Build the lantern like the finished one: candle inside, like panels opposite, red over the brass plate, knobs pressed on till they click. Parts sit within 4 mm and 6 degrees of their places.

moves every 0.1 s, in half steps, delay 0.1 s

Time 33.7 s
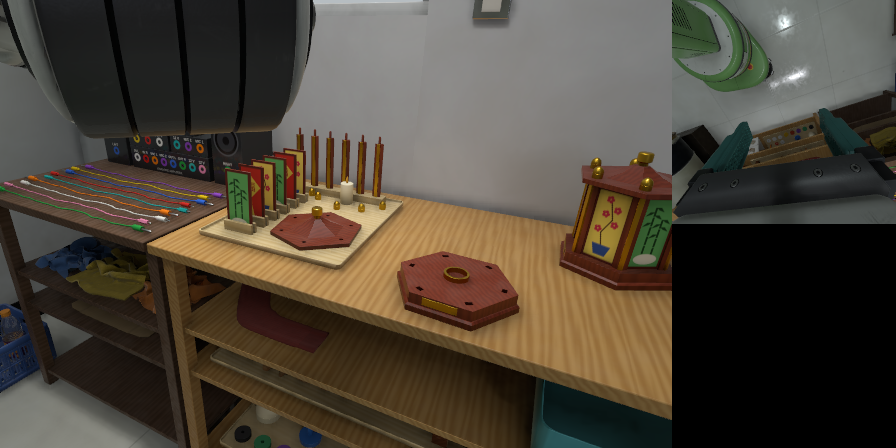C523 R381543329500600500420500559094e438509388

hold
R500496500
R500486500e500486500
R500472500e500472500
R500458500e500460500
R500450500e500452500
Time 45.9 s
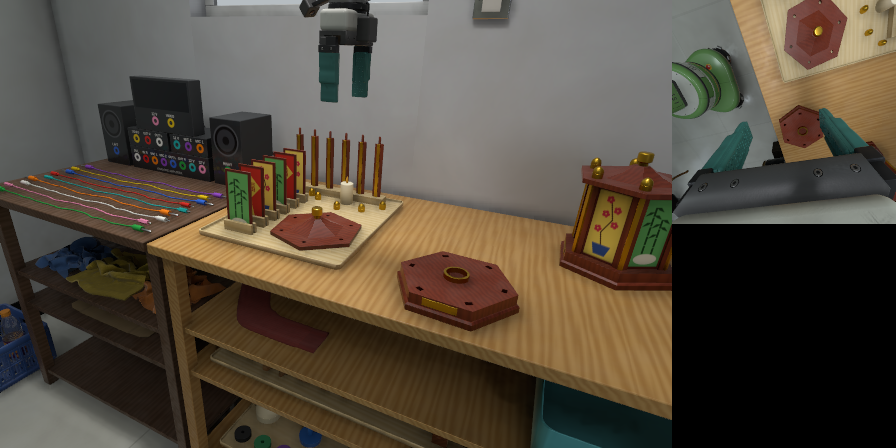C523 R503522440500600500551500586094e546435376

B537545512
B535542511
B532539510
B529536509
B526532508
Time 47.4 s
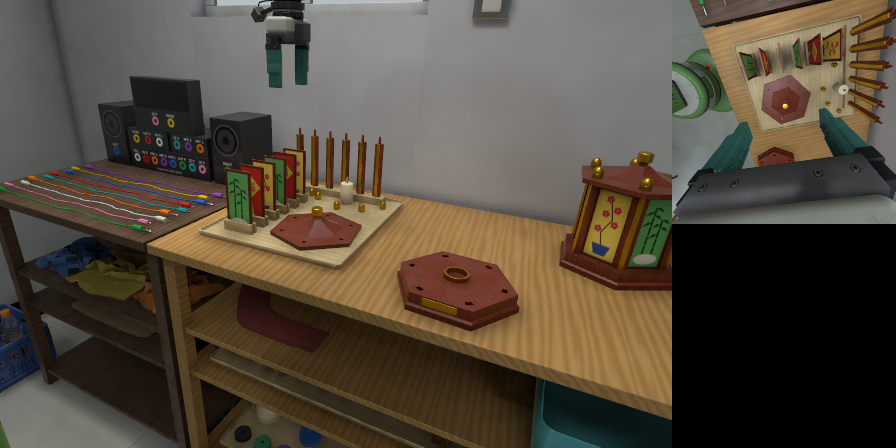C523 R475522492500600500545500590094e523435432

E496500
E478500
E449501
E416501
E386501
E365501
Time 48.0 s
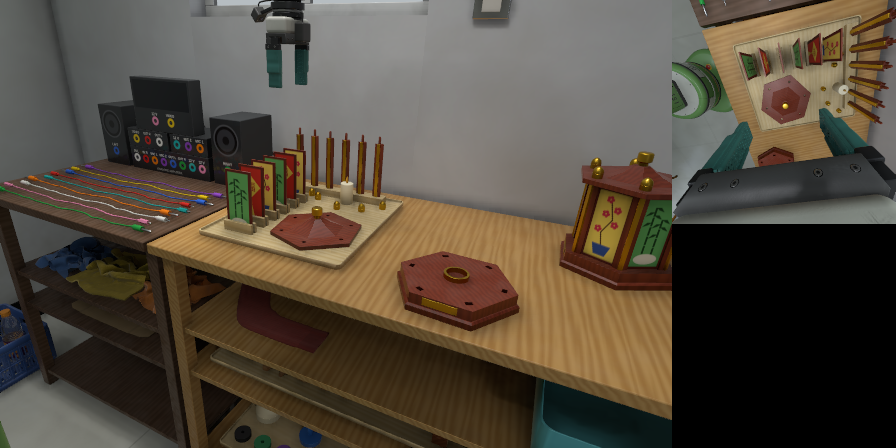C523 R475522492500600500545500589094e523435432

E353502
E353502
E364502
E385501
E416501
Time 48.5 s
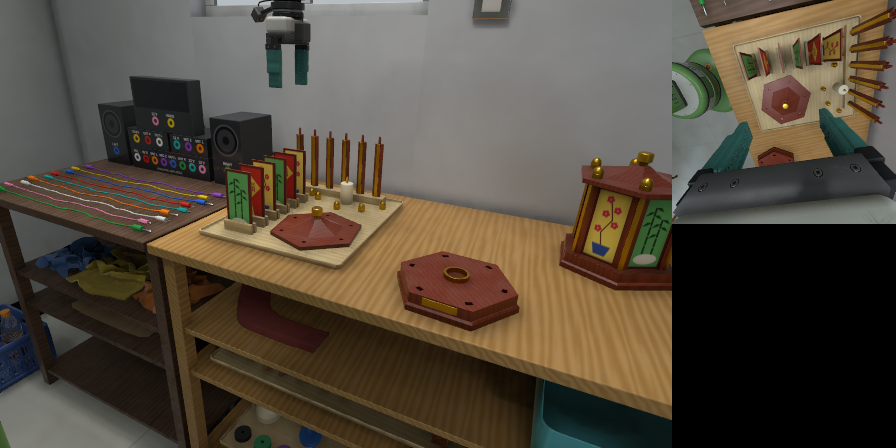C523 R475522492500600500545500589094e523435432

E451500
hold
hold
hold
hold
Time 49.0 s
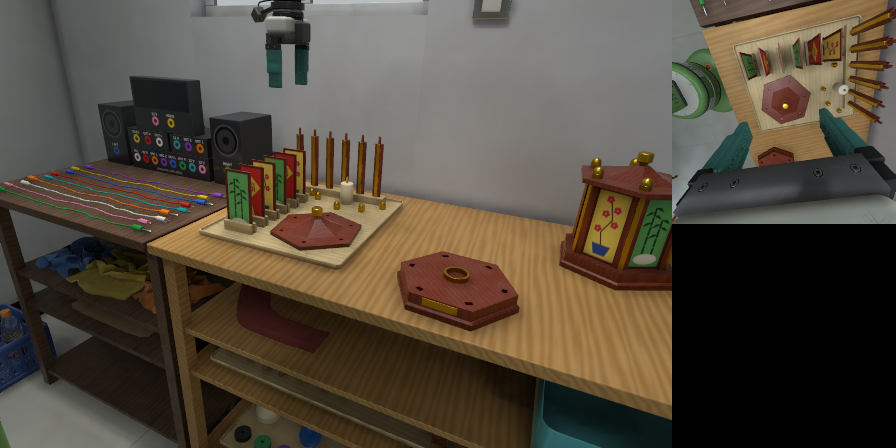C523 R475522492500600500545500589094e523435432

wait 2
R512504508500500500460
R526508520500500500460
R546516538500500500460
R564522552
R576528560500500500460
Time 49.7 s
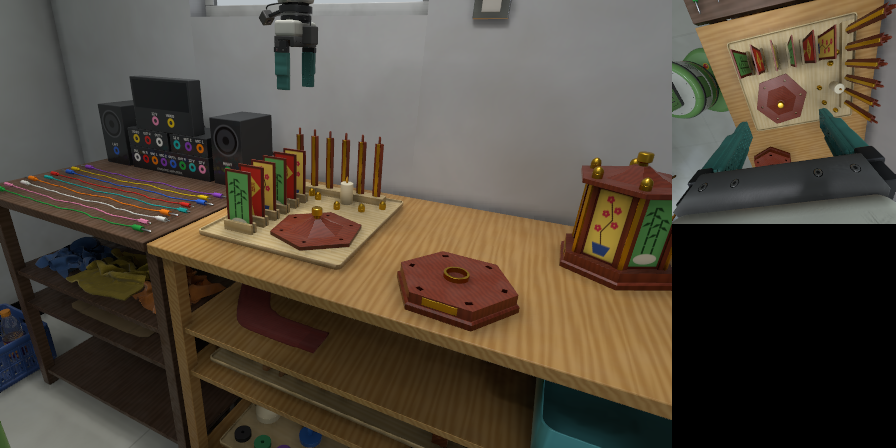C523 R480524497500600500545500590090e524438432

R580528562500500500460
R580528564502500498462
R582528564502500498500
R582528564
R582528564
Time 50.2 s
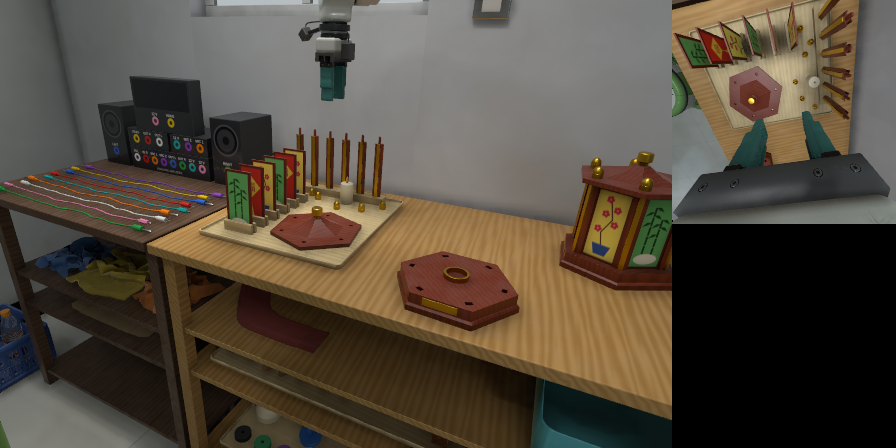C523 R501532513500600500545500590045e525448438

R580528564
R580528564
R578526562
R572524558
R554518544
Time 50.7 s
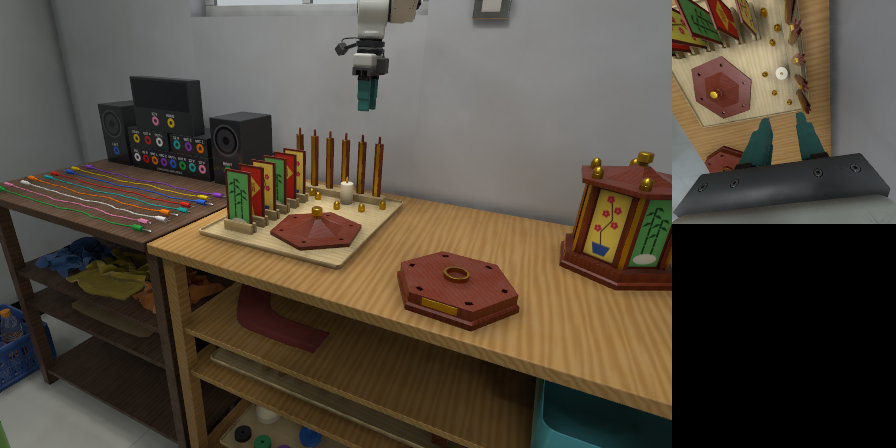C523 R523539529500600500545500590034e523458450

R534512528
R516504514
R506500506
hold
hold
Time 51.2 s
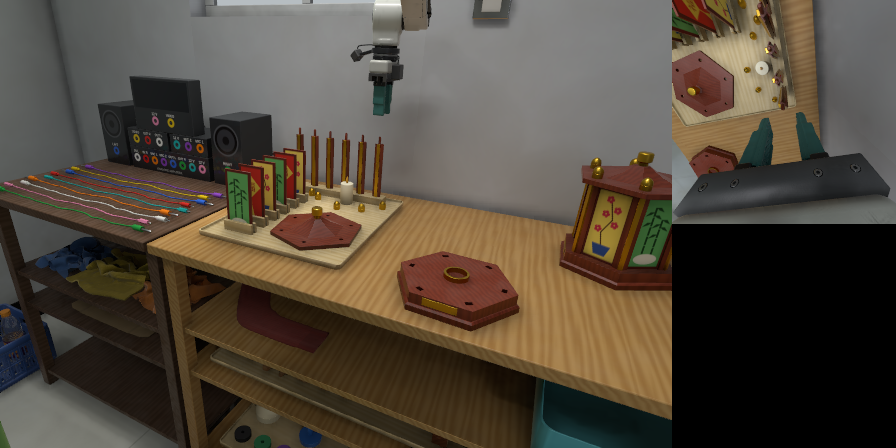C523 R531542536500600500545500590034e520463456

hold
R500506498500498500500
R502516496
R502532496500498500500
R500548496
R500560498
